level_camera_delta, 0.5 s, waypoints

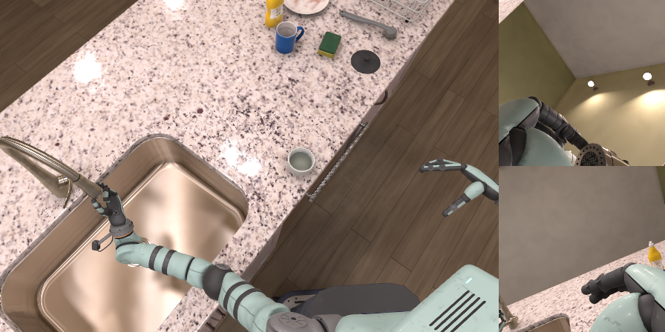R 386 735 268, -89 38 -26, -31 -8 95, 81, tips 13 -10 103, 18 89 104, 3 90 105. L -398 952 336, -25 -96 11, 0 -12 -99, 23, tips 13 -15 105, 12 -63 106, 5 -38 53. Camera 1190, 0 92 40, 100 0 0

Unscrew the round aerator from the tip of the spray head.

R501500501 L501499500471389513509t500506500i501494500m500501509
